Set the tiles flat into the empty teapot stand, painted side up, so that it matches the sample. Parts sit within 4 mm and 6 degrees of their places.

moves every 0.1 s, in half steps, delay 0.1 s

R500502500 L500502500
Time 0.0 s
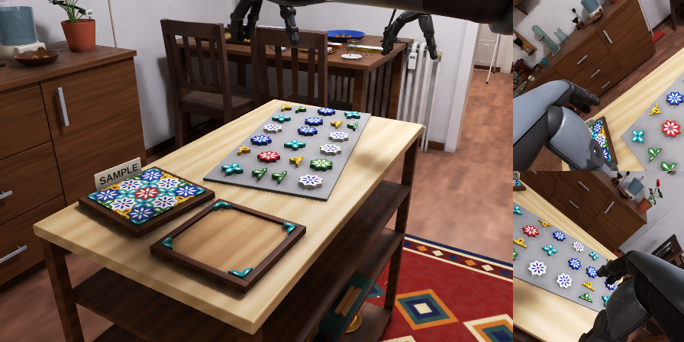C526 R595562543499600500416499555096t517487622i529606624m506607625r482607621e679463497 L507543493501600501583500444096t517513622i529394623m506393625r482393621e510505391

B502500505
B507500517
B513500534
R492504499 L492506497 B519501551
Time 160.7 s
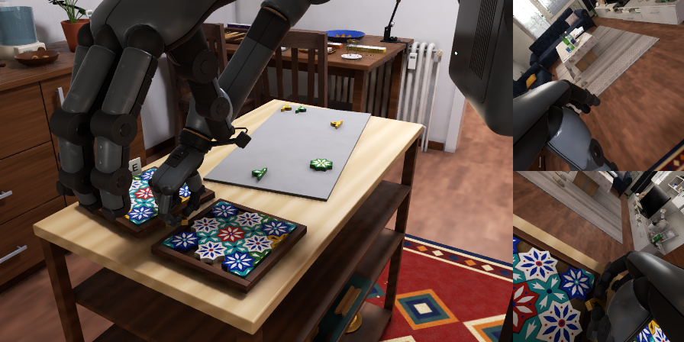C526 R463617438499600498430498429004t517530608i525557609m506545564r486542556e531516503 L482531323500600500565500576096t517513622i529394623m506393625r482393621e575483296

R503514496502496502500
R502516498502496502500
R502514500
R505510495
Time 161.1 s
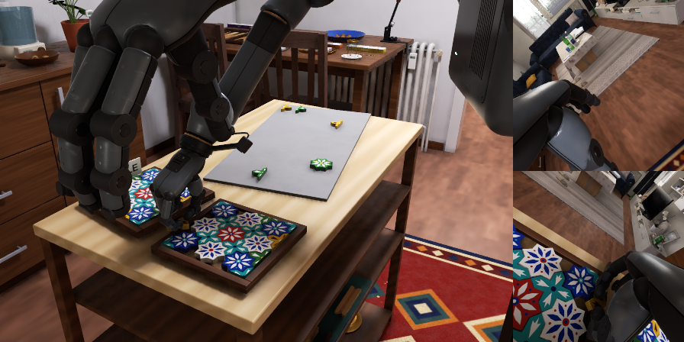C526 R463619437498600500431498427004t517530608i525557609m506545564r486542556e531518503 L482531323500600500565500576096t517513622i529394623m506393625r482393621e575483296

R511506492
R515502490
R515500490
R509502493
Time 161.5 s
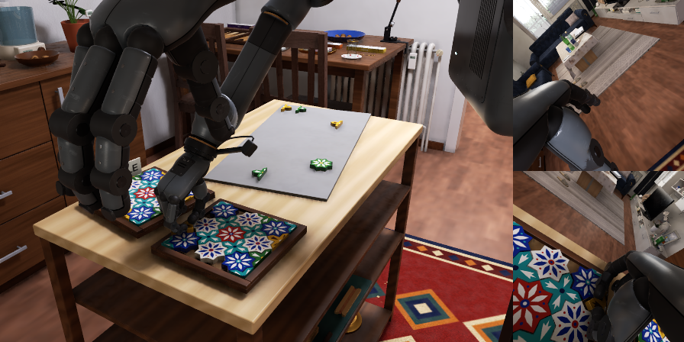C526 R466620435498600500431498427004t517530608i525557609m506545564r486542556e530517502 L482531323500600500565500576096t517513622i529394623m506393625r482393621e575483296

hold
R502508500
R500510500
hold
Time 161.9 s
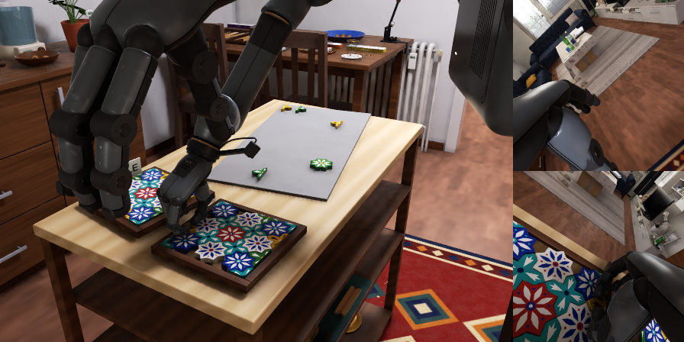C526 R466621435498600500431498427004t517530608i525557609m506545564r486542556e530517502 L482531323500600500565500576096t517513622i529394623m506393625r482393621e575483296

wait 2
Rt501503498i500497498
R500498500t499500500i500499500
R502488502t500499500i500501500
R505478505500496500500t500498500i500502500
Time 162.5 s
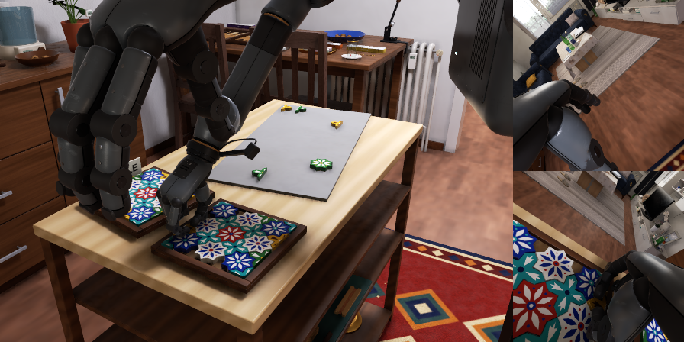C526 R466620435498600500431498427004t517530608i525557609m506545564r486542556e530517502 L482531323500600500565500576096t517513622i529394623m506393625r482393621e575483296

R516472512500488500500t500497500i500504500m500500501r500500501
R531470524500478498500i500506500m500499505r500499505
R550470540500464498500t500499500m500500506r500498506
R566474554500452498500t500501500m500500506r500498506
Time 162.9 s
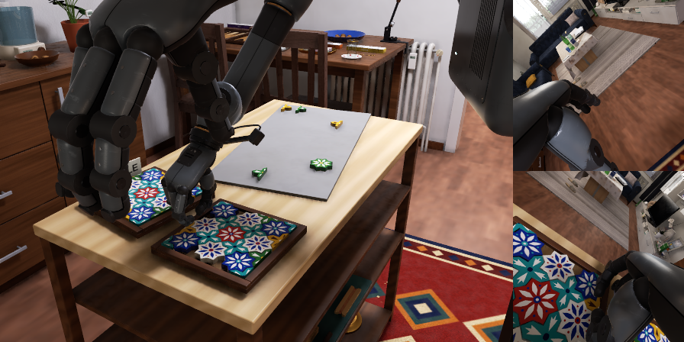C526 R471613438498600500441498419009t517528608i525562609m506544567r487541560e535513511 L482531323500600500565500576096t517513622i529394623m506393625r482393621e575483296

R578482568500438498500m500500506r500499505
R583490578500428498500r500500504
R578498582500424498500m500500503
R568502586499424496500
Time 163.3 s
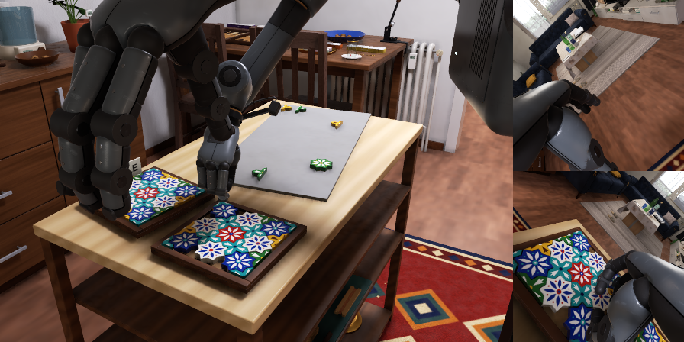C526 R488609453497600499484499401009t517529608i525564609m506544574r487540566e547515525 L482531324500600500565500576096t517513622i529394623m506393625r482393621e575483296

R554504588499426496500
R544508589501424496500
R531520593502424498500
R519530592502426498500
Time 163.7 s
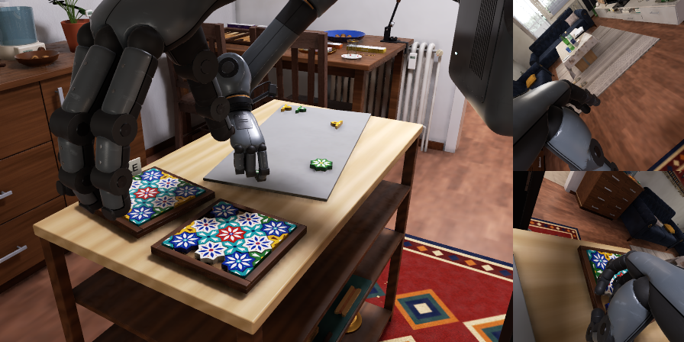C526 R498610469498600498531499405009t517529608i525564609m506544574r487540566e550516527 L482531323500600500565500576096t517513622i529394623m506393625r482393621e575483296

R510534585502432498500
R506532574502442498500
R504528556502456498500
R501524538502470498500
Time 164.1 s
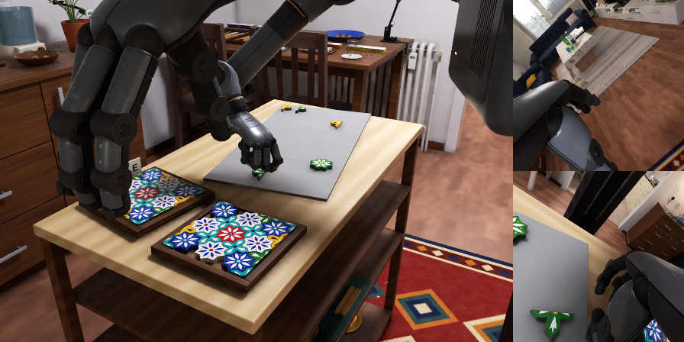C526 R501616489499600498575499434009t517529608i525564609m506544574r487540566e546520523 L482531323500600500565500576096t517513622i529394623m506393625r482393621e575483296

R499520522502482500500e484500486
R500514512502490500500e493496493
R499508506e496496497
Re500496500
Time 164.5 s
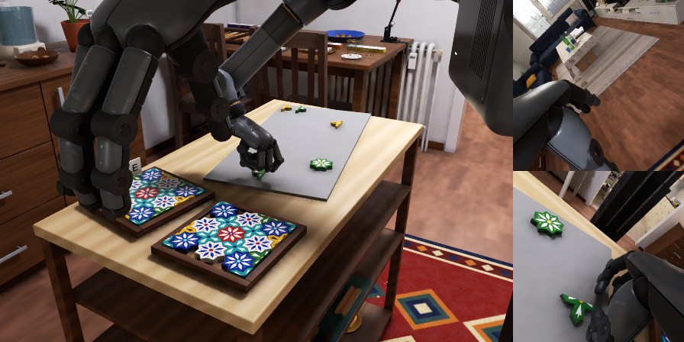C526 R501619493500600499583500444009t517529608i525564609m506544574r487540566e544521521 L482531323500600500565500576096t517513622i529394623m506393625r482393621e576483296

R498502500
hold
Rt501502500i500497500
R500508500t500504500i499495500
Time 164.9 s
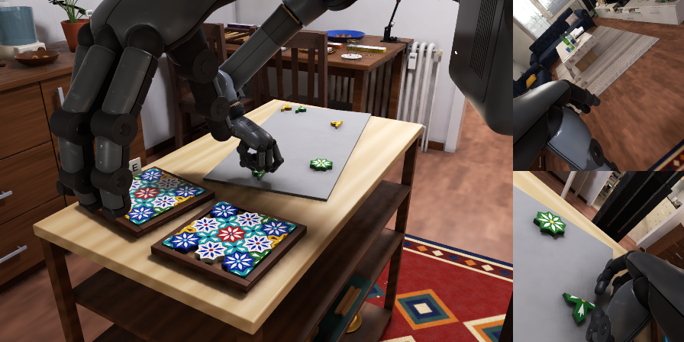C526 R500620493500600499583500444008t517529608i525563609m506544574r487540566e544521521 L482531323500600500565500576096t517513622i529394623m506393625r482393621e575483296

R500516500t500504500i499495500
R502520500i500494500
R500518500t500502500i499494500
Rt500502500i499494500
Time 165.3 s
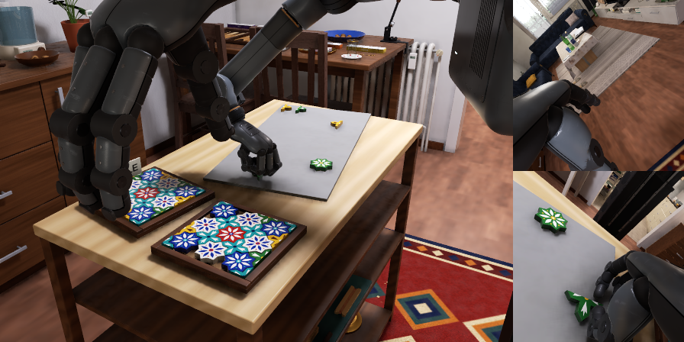C526 R501623493500600499583500444001t517533608i525557609m506544574r487540566e544523520 L482531323500600500565500576096t517513622i529394623m506393625r482393621e575483296

Rt500503500i499495500
R500502500t500504500i500500499
Rt500500499i500498498
Rt501502498i500496497m500500499r500500499
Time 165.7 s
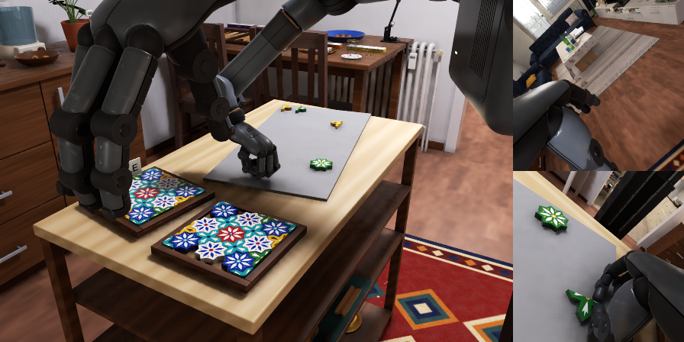C526 R501623493500600499583500444000t517535608i525553609m506544574r487540566e544524520 L482531323500600500565500576096t517513622i529394623m506393625r482393621e575483296

Rt501503498i500494498m500500497r500500497
Rt501505498i500495498
Ri500494497m500500497r500500497
Rt501507497i499494496m500500497r500500497
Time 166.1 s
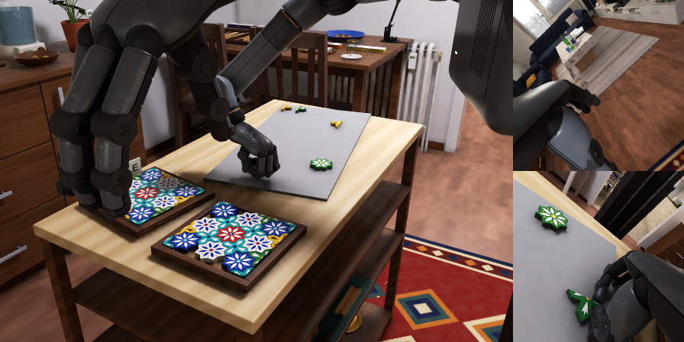C526 R501623493500600499583500444000t517534608i524552609m506544571r487540563e544524520 L482531323500600500565500576096t517513622i529394623m506393625r482393621e575483296

R500502500m500500497r500500497
R500492500m500500497r500500497
R498480500500502500500
R496472497500512500500m500500497r500501497
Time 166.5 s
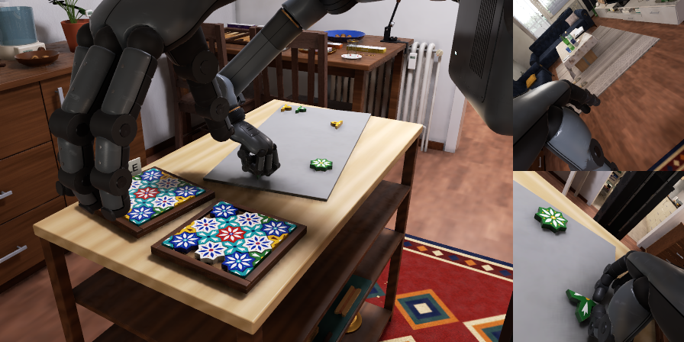C526 R500621493500600499583500444000t517534608i524552609m506544568r487540560e544522520 L482531323500600500565500576096t517513622i529394623m506393625r482393621e575483296

R495468491500522500500
R490468485500534500500m500500497
R485474482500548500500r500501499
R483484476500560500500
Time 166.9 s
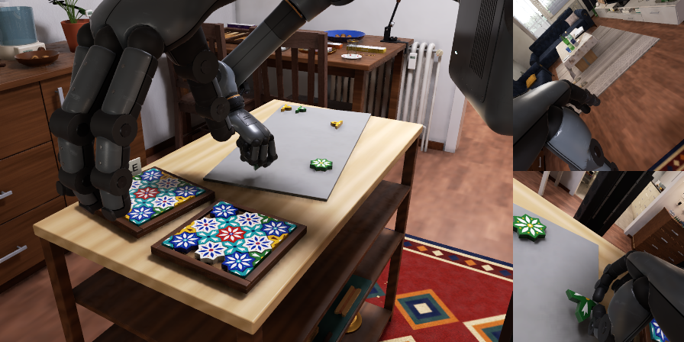C526 R498614490500600500566500425000t517534608i524552609m506544564r487542557e547519524 L482531323500600500565500576096t517513622i529394623m506393625r482393621e575483296

R482496474500568500500
R480502472500572500500
R478502473500574502500
R478502471500574502500
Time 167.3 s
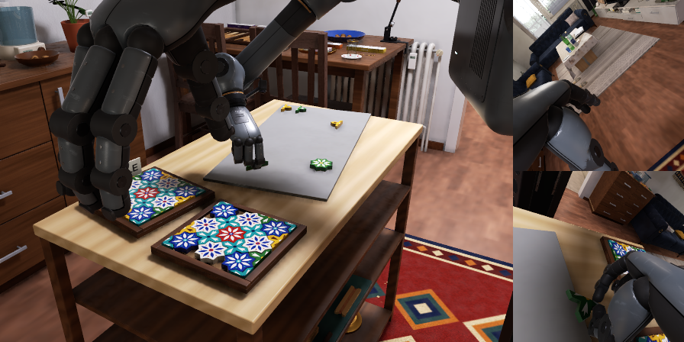C526 R495613485500600500526500404000t517534608i524552609m506544564r487542557e552518528 L482531323500600500565500576096t517513622i529394623m506393625r482393621e575483296

R478502471498574502500
R480504472498572502500e522482517
R480504472500572502500
R480502470500574502500
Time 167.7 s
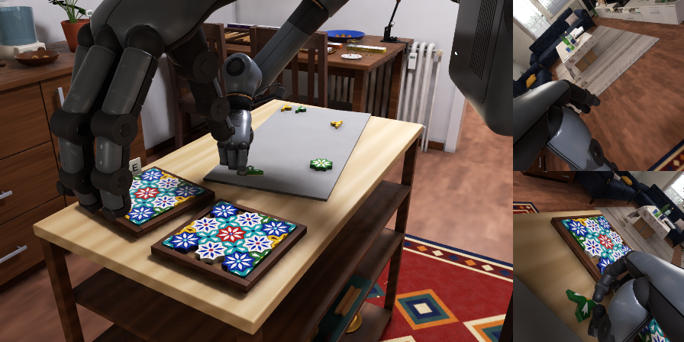C526 R489613478500600500466500406000t517534608i524552609m506544564r487542557e558515532 L482531324500600500565500576096t517513622i529394623m506393625r482393621e575483296

R478502471500574502500
R478504471500572502500
R478504469500572502500
R478502469500574502500
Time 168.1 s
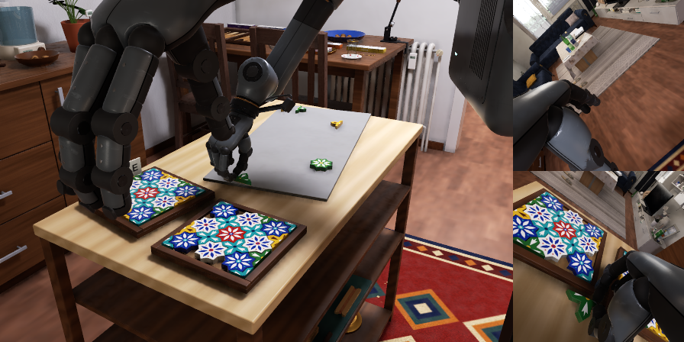C526 R485613472500600499422500437000t517534608i524552609m506544564r487542557e554507529 L482531324500600500565500576096t517513622i529394623m506393625r482393621e575483296

R476498471500574502500e435434436
R476500473500574502500e446460443
R478502475502574502500e460490457
R480504474502572500500e467516466
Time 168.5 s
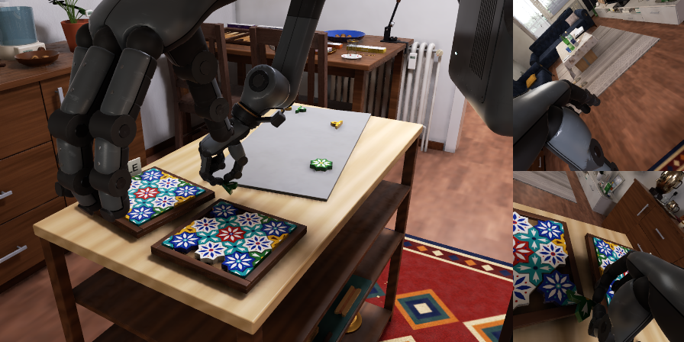C526 R480613466500600498402499481000t517534608i524552609m506544564r487542557e544500520 L482531323500600500565500576096t517513622i529394623m506393625r482393621e575483296

R480506474502572500500e472540473
R480506472504574499500e470544470
R482504472504572499500e464532456
R482506470502564500500e463526449
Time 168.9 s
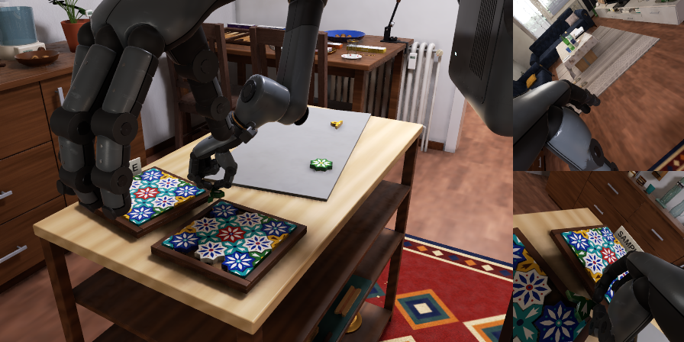C526 R476613460500600499408500540000t517534608i524552609m506544564r487542557e536508511 L482531324500600500565500576096t517513622i529394623m506393625r482393621e575483296

R484510474502554502500e467526450
R487516482502542502500e474524455
R492520487500530500500
R495520493500518500500
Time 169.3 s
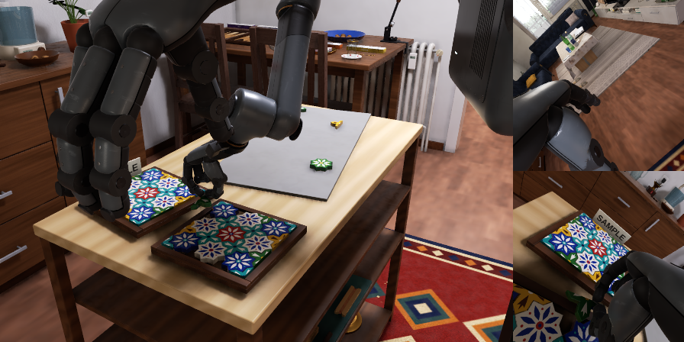C526 R473615457499600500425500566000t517534608i524552609m506544564r487542557e531513504 L482531323500600500565500576096t517513622i529394623m506393625r482393621e575483296

R496514497500508500500
hold
hold
hold
R502506500490498503500
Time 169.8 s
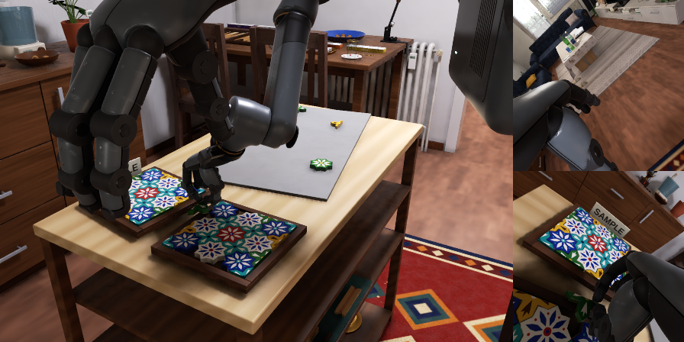C526 R472617456500600499429500570000t516534608i524552609m506544564r487542557e530516501 L482531323500600500565500576096t517513622i529394623m506393625r482393621e575483296

R502512502481498507500
R500516502484498504500
R500514502
R505510495
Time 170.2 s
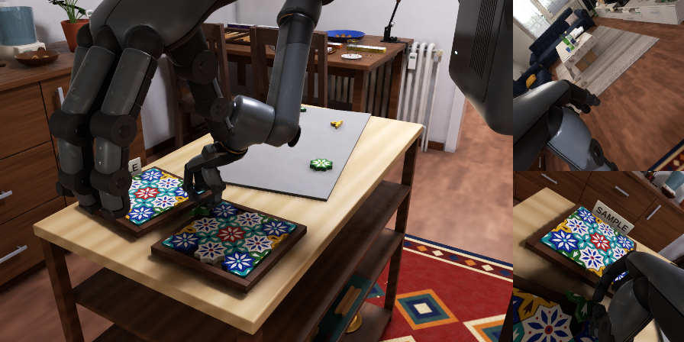C526 R473619456497599490428505569000t516534608i524552609m506544564r487542557e532518505 L482531324500600500565500576096t517513622i529394623m506393625r482393621e575483296

R511504490
R515502490
R513502492
R509504495
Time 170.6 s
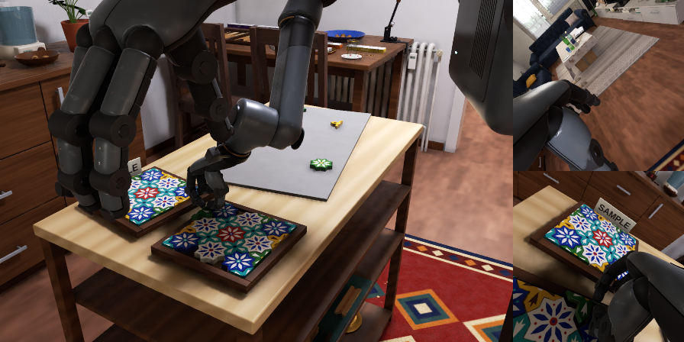C526 R475620454497599490428505569000t516534608i524552609m506544564r487542557e532518505 L482531323500600500565500576096t517513622i529394623m506393625r482393621e575483296

Rt502508497i499494497m500501499r500501499
R502508500e498492498
R500510500
hold
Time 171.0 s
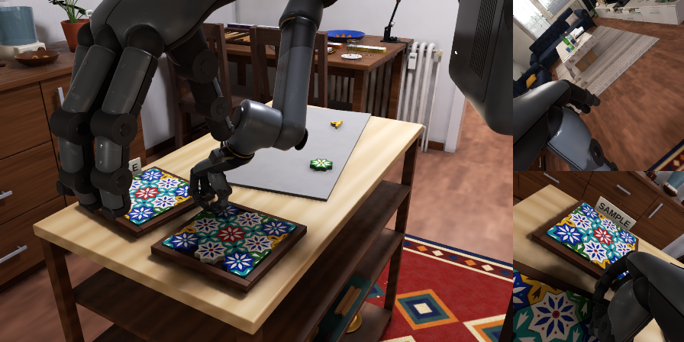C526 R476621454497599490428505569000t517535608i524552610m506545563r486543556e531519504 L482532323500600500565500576096t517513622i529394623m506393625r482393621e575484296

hold
hold
Rt502505497i500494497
R500498500t501502499i500498499
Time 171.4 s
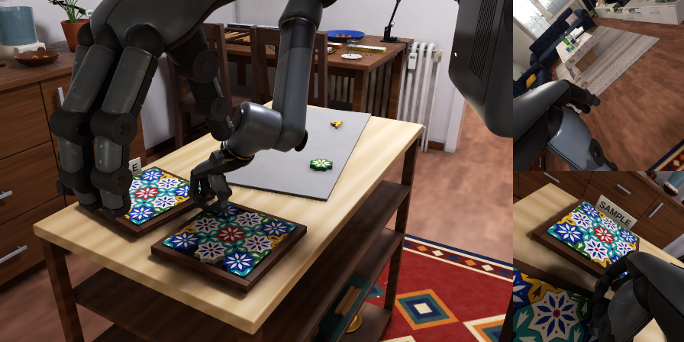C526 R476621454497599490428505569000t517535608i524553610m506545563r486543556e531519504 L482531323500600500565500576096t517513622i529394623m506393625r482393621e575483296

R502488500t500499500i500501500
R503478506500502500500t500498500i500502500
R509472519500506500500t500497500i500503500
R515470536500510500500t500495500i501508500m500499503r500499503
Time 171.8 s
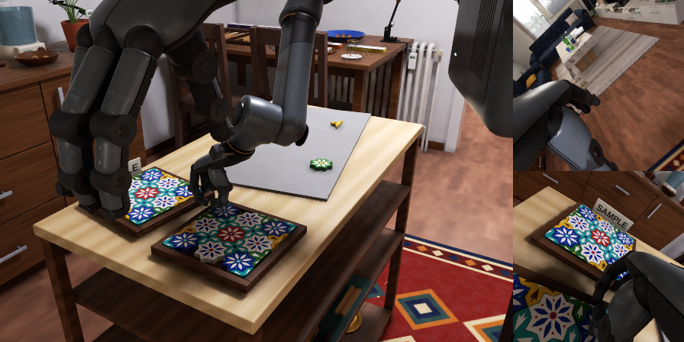C526 R476617454497599490429505570000t517534608i525554610m506545563r486543556e532517505 L482531323500600500565500576096t517513622i529394623m506393625r482393621e575483296

R524478559502516500500t500491501i501512499m500498507r500498506e523468539
R531490583502520498500t500491500i501511499m500498507r500498507e533468550
R540498604502526498500t501496500m500500507r500498506e544474557
R548502617502530498500m500501505r500499505e555478563 L500502502
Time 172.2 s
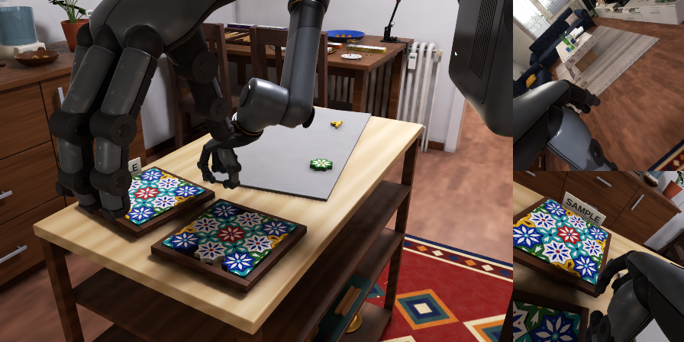C526 R483613472496600492440504580014t517524608i526567609m506543571r487540563e540510517 L482531323500600500565500576096t517513622i529394623m506393625r482393621e575483296

R551504620502530498500e570494571 L502502500
R549502623502532500500m500500502e576498566
R549502623502532498500
R549502625504532497500
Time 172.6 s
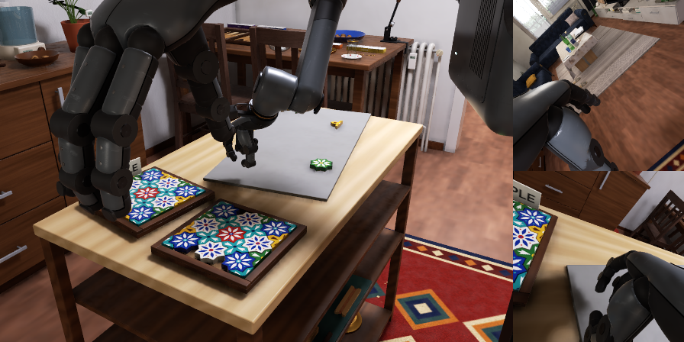C526 R493613499495600494461504592014t518525608i526567609m506544575r487540566e555509530 L482531323500600500565500576096t517513622i529394623m506393625r482393621e576483296

R549502621504530497500
R549504621502530498500
R547502621502530498500
R549502625502532498500
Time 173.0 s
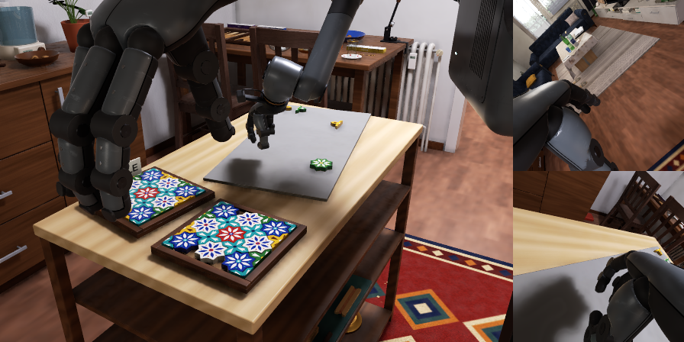C526 R502613522495600496480503598014t518525608i526567609m506544575r487540566e566508536 L482531323500600500565500576096t517513622i529394623m506393625r482393621e576483296

R549502623502532498500
R549502623502532498500
R547500623502530498500
R547500623502530498500
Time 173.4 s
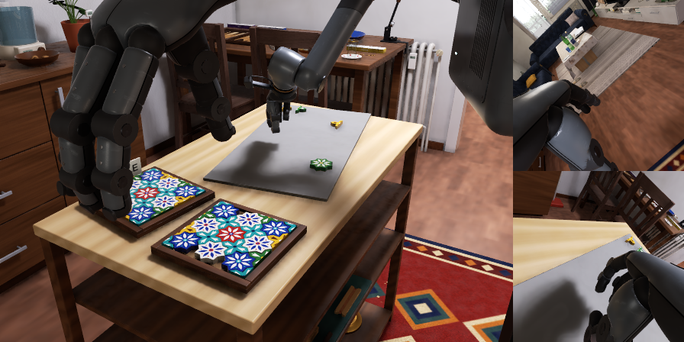C526 R514613552496600498506503600014t518525608i526567609m506544575r487540566e581505541 L482531323500600500565500576096t517513622i529394623m506393625r482393621e576483296

R549502621502532498500e523490503
R549502623502532498500
R547500623502530498500
R549500625502530498500
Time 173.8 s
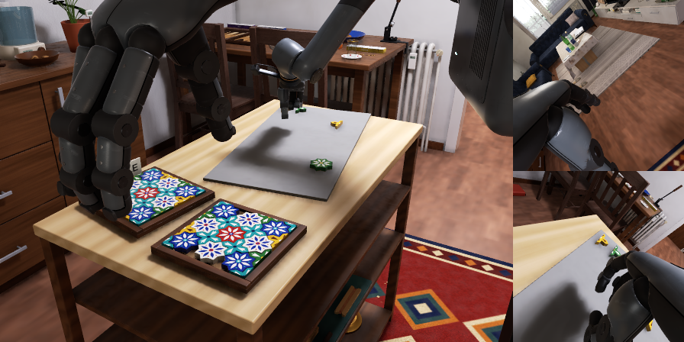C526 R523613575498600498526502596014t518525608i526567609m506544575r487540566e584504541 L482531323500600500565500576096t517513622i529394623m506393625r482393621e576483296

R547502623502532498500
R547508621502532498500e479516497
R541518608502526498500
R533522592504522497500
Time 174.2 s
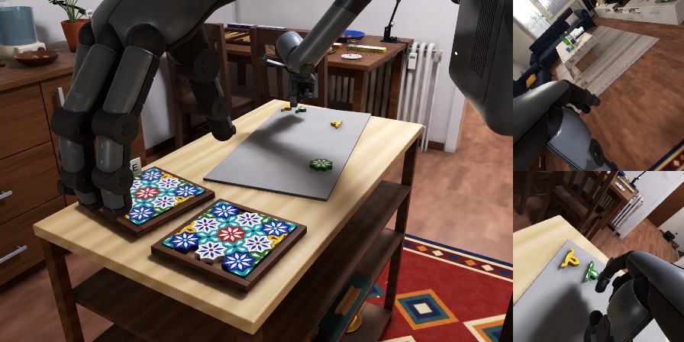C526 R534615603499600499549502587014t518525608i526567609m506544575r487540566e580509541 L482531323500600500565500576096t517513622i529394623m506393625r482393621e576483296

R526524569502518498500
R517522548502512500500 L500502500
R510518529502506500500
R504514514502504500500
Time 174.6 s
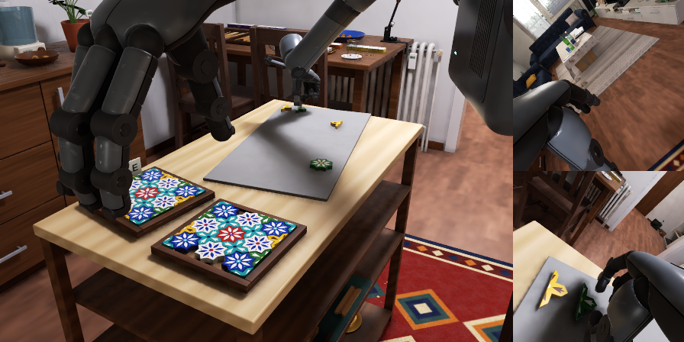C526 R538619615500600499558501582014t518525608i526567609m506544575r487540566e574519539 L482531323500600500565500576096t517513622i529394623m506393625r482393621e576483296

hold
R500504500
hold
hold
R500516502t500503500i500497500
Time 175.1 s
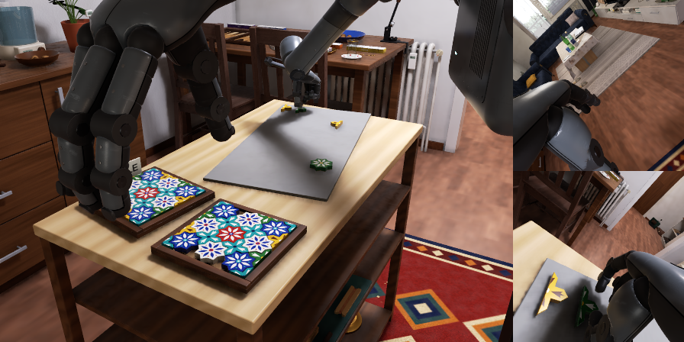C526 R539620615500600500559500581014t518525608i526567609m506544575r487540566e574520539 L482531323500600500565500576096t517513622i529394623m506393625r482393621e576483296

R500528502500498500500t500505500i500495500
R500524500i500495500
R498510500i500495500
Ri500495500
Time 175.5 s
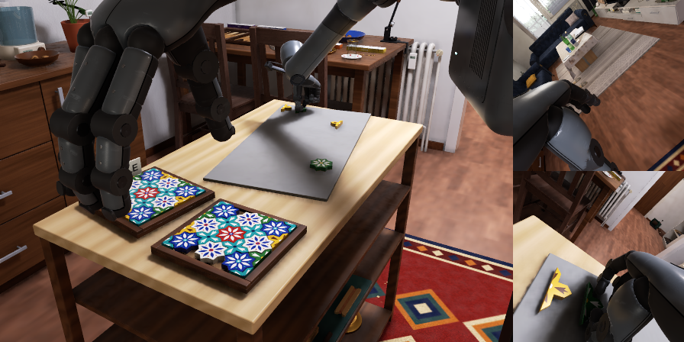C526 R539624616500600500558500581007t518529608i525562609m506544575r487540566e573523538 L482531323500600500565500576096t517513622i529394623m506393625r482393621e576483296

Rt500502500i500495500
Ri500495500
Rt499503499i499495499
Rt500501498i500498498
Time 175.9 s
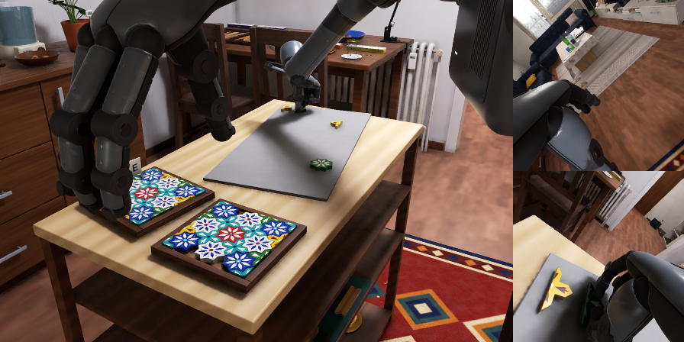C526 R539624616500600500558500581003t518531609i525558610m506544575r487540566e573523538 L482531323500600500565500576096t517513622i529394623m506393625r482393621e576483296

R500502500t501504497i500496497m500500498r500500498
R500492498t501506497i500495496m500500497r500500497
R499480494m500500497r500500497
R494472483500496498500t501507498i500493497m500500497r500500497
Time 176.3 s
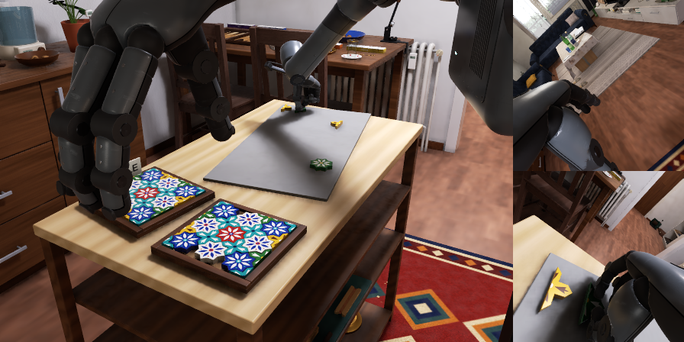C526 R539622615500600500558500581004t517530608i525557609m506544572r487540564e574520539 L482531323500600500565500576096t517513622i529394623m506393625r482393621e576483296

R487468465500492500500m500500497r500500497e521444509 Le502500500
R480470442500488500500m500500497r500500497
R473474419498484500500
R464484400498480500500t501507497m500500497r500500497
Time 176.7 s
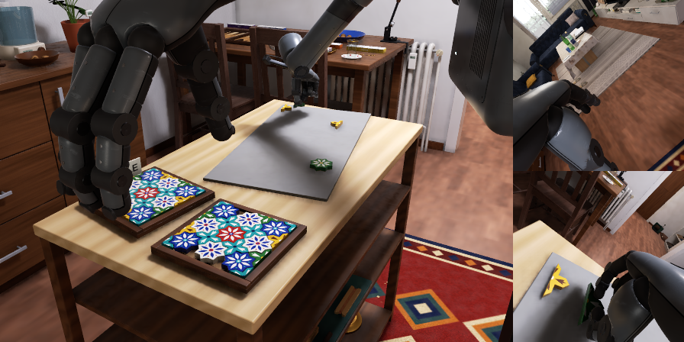C526 R535615606500600500552500585003t517530608i525557610m506544569r487540561e580509541 L482531323500600500565500576096t517513622i529394623m506393625r482393621e576483296

R458492387498476500500
R455500379500476500500m500500497r500501498
R455502379500476500500e502480498
R455504379498474500500
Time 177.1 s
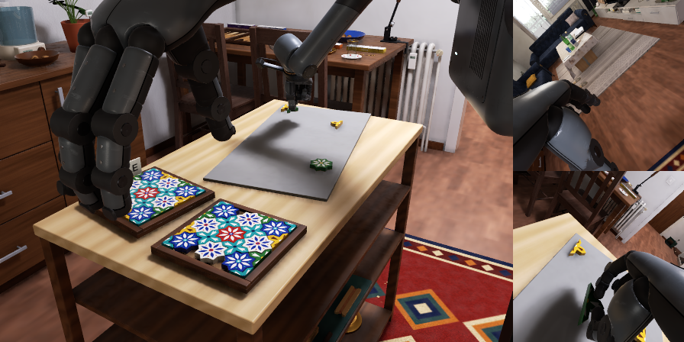C526 R528613585500600500539500592003t517530608i525557610m506544566r487540558e583505541 L482531323500600500565500576096t517513622i529394623m506393625r482393621e576483296

R457504379498474498500m500501498r500501499
R457504379498476498500
R455504379498476500500
R456506381500474500500e462502491
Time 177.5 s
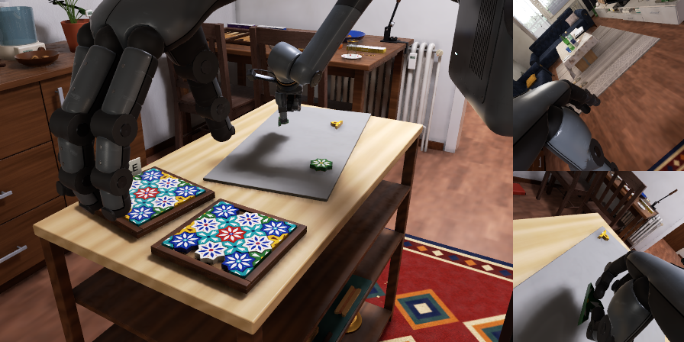C526 R518613555500600500519500598004t517530608i525557610m506545563r487542557e578505540 L482531323500600500565500576096t517513622i529394623m506393625r482393621e576483296

R456504381500474500500e452502486
R456502381500476500500
R457504379498476500500
R460504380498474500500
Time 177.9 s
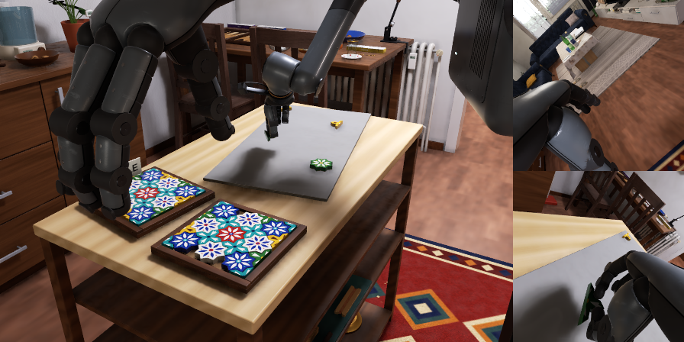C526 R508613529500600501500499600004t517530608i525557610m506545563r487542557e567508537 L482531323500600500565500576096t517513622i529394623m506393625r482393621e576483296

R458502381500474500500e437510470
R457502379500476500500e430510461
R455502379500476500500e432514457
R455504379498474500500e435516452
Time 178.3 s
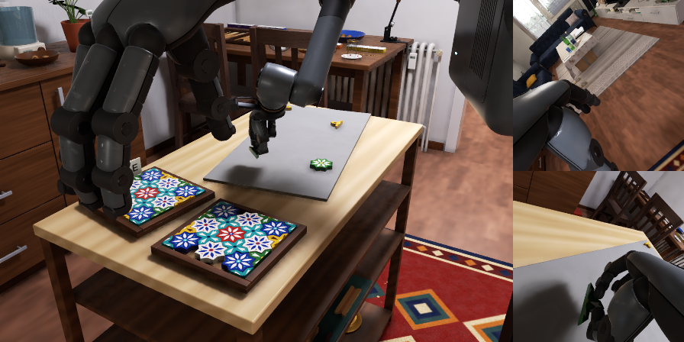C526 R499613503500600500482500598004t517530608i525557610m506545563r487542557e552512529 L482531323500600500565500576096t517513622i529394623m506393625r482393621e576483296

R455502379498474500500e434516444
R458502381500476500500e437516438
R458502381500476500500e443518435
R456502381498474500500e446514431
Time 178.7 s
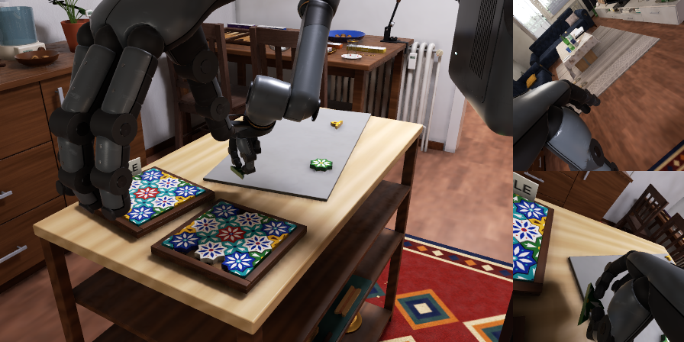C526 R490613477500600500463500593004t517530608i525557610m506545563r487542557e538516515 L482531323500600500565500576096t517513622i529394623m506393625r482393621e576482296

R456502381498474500500e452514428
R457500379500474500500e455518419
R457500379500476502500e460516415
R458502381498476502500e466512414
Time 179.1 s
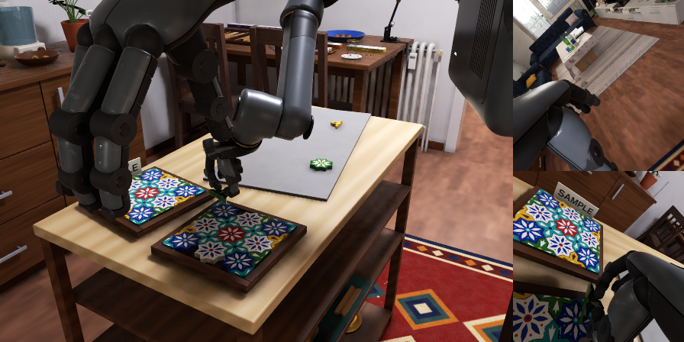C526 R481613451501600500446500584004t517530608i525557610m506545563r487542557e528520497 L482531323500600500565500576096t517513622i529394623m506393625r482393621e576483296

R458502383498474502500e475512417
R462506396498476502500e481514422
R468510412498482502500e489514431
R475516433500486500500
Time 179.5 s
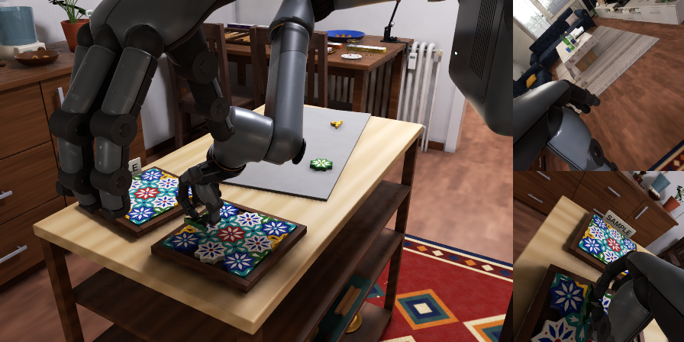C526 R473613430500600500434500575004t517530608i525557610m506545563r487542557e525523483 L482531323500600500565500576096t517513622i529394623m506393625r482393621e576483296

R483518452500490500500
R490518473498494502500
R494512489498496502500
R497508496
